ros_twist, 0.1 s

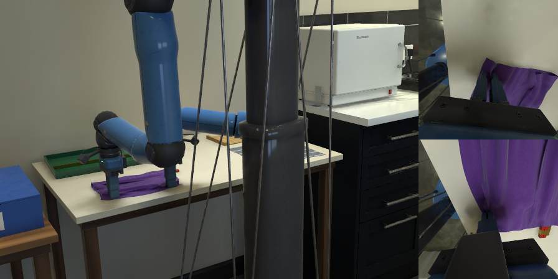R 310 21 13, 0 0 -100, 97 -23 0, 3. L 365 201 13, 0 0 -100, 97 -22 0, 12. Base. Camera -949 907 568, 74 -62 -26, -65 -76 -4

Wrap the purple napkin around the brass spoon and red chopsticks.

right_twist: {linear: {x: 0.000, y: 0.000, z: 0.000}, angular: {x: 0.00, y: 0.00, z: 0.00}}
right_gripper: {position: 0.000}
left_twist: {linear: {x: -0.003, y: 0.005, z: 0.000}, angular: {x: 0.01, y: 0.02, z: -0.08}}
left_gripper: {position: 0.007}
cmd_vel: {linear: {x: 0.000, y: 0.000}, angular: {z: 0.00}}
